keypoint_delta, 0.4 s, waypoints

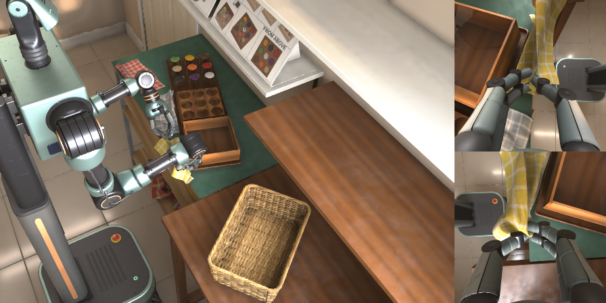R -110 1395 1126, -14 92 36, 86 -6 50, 0, tips 0 -6 142, 12 0 141, -12 6 144. L -202 1398 1287, 34 82 -45, -86 8 -50, 0, tips 0 8 146, 12 -5 147, -12 1 143. Base. Camera 1484, 2 76 65, 100 -3 0

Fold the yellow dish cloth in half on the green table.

R494497496501500501501499501t500523486i500486494m500482490 L493497496503500502502499502t500466478i500526484m500519490 B475500499
